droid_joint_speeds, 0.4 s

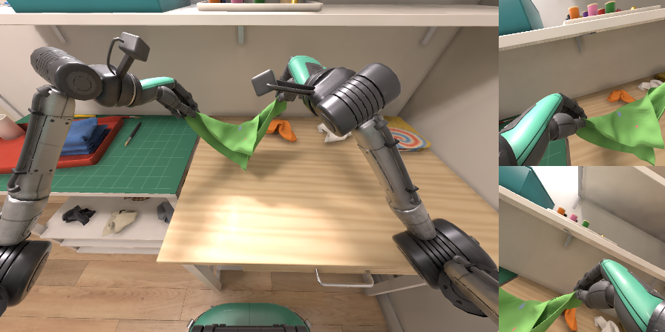R joints 51 26 -33 132 4 -85 51, 554 -75 285, 61 20 -76, 79 -8 61, 0, tips 15 44 124, 22 51 126, 5 49 125, -13 47 122, -28 49 109. L joints 47 38 -14 120 51 -81 46, 555 147 234, 17 -48 -86, -98 -1 -19, 0, tips 14 -55 122, 21 -65 125, 3 -59 125, -13 -57 122, -27 -58 110. Torso joints 192. Base. Head 0 36. Camera 169 0 457, 68 0 -73, 0 -100 0

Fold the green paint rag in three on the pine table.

[0.00, 0.00, 0.00, 0.00, 0.00, 0.00, 0.00, 1.00, 0.000, 0.000, 0.000, 0.000, 0.000, 0.000, 0.000, 0.000, 0.000, 0.000, 0.000, 0.000, 0.000, 0.000, 0.000, 0.00, 0.00, 0.00, 0.00, 0.00, 0.00, 0.00, 0.59, -0.007, 0.139, 0.032, 0.001, -0.063, 0.012, -0.001, -0.054, 0.007, 0.002, -0.040, 0.000, 0.000, -0.039, -0.001, 0.000, 0.000, 0.000, 0.000, 0.00, 0.00]
